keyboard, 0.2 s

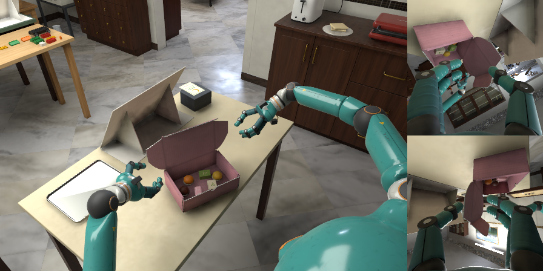R 149 732 914, -80 55 -24, 29 0 -96, 43, tips 0 -31 145, 12 29 147, -12 29 146. L -166 712 653, 32 45 83, -67 -52 53, 49, tips 0 33 146, 12 -33 147, -12 -32 147. Base. Camera 897, 0 64 77, 100 -1 0

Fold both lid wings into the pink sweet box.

R> a8 r1 w17 k1 e1 j1 z2 L> a6 f2 w9 k2 l3 x1
